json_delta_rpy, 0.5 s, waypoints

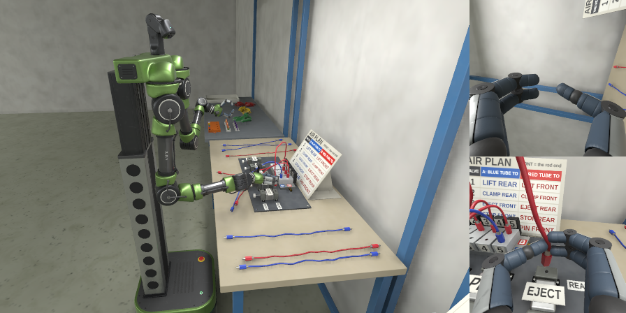R 590 -61 128, 99 9 -14, 11 -98 14, 0, tips 0 -8 128, 12 8 130, -12 10 130. L 428 582 361, 96 -17 21, 22 3 -97, 24, tips 0 21 129, 12 -20 130, -12 -20 130. Base. Camera 229 -1274 804, 10 91 -40, 99 -11 0

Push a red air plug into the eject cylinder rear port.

{"right": {"position": {"x": 3.0, "y": 1.2, "z": -17.7}, "rotation": {"roll": -4.2, "pitch": 2.0, "yaw": 0.6}, "thumb": {"thumb_x": 0.0, "thumb_y": 13.5, "thumb_z": -9.5}, "index": {"index_x": 0.0, "index_y": -11.6, "index_z": -6.5}, "middle": {"middle_x": 0.0, "middle_y": -9.8, "middle_z": -5.5}}, "left": {"position": {"x": -0.2, "y": 0.0, "z": 0.1}, "thumb": {"thumb_x": 0.0, "thumb_y": 0.1, "thumb_z": -0.1}, "index": {"index_x": 0.0, "index_y": -0.3, "index_z": -0.1}, "middle": {"middle_x": 0.0, "middle_y": -0.2, "middle_z": -0.2}}, "base": {"forward": 0.1, "left": 0.0, "turn_left": 0.0}}
